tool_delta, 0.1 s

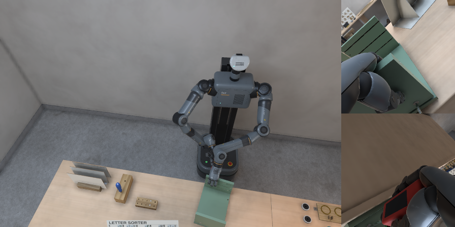R 273 1743 919, -29 4 -96, 84 49 -24, 35, tips 7 21 122, 25 69 125, 6 75 125, -14 67 122. L 228 1669 776, -1 100 -2, 34 2 94, 9, tips 16 -42 122, 25 -68 124, 6 -68 124, -15 -68 120. Base. Camera 1778, -3 77 64, 100 4 0

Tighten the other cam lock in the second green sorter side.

R501498515501500500485t511544482i498473489m500481494r500498500 L499501516497500500491t509459472i498527489m500514495r501506499 B500500500
